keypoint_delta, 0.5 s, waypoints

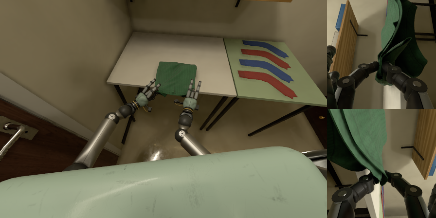R 193 580 485, 31 1 95, 0 -100 1, 0, tips 0 -12 146, 23 97 133, 0 5 148, -23 93 137. L -43 566 474, 77 -2 64, 0 100 3, 0, tips 0 8 146, 23 -77 145, 0 -10 148, -23 -79 145. Base. Head -6 59. Camera 1363, 0 86 52, 100 0 0

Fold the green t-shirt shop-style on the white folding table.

R500491502t500535476i500490508m500452458r500497502 L500492502500502499500502500t500464475i500500500m500549461r500500500 B500500500
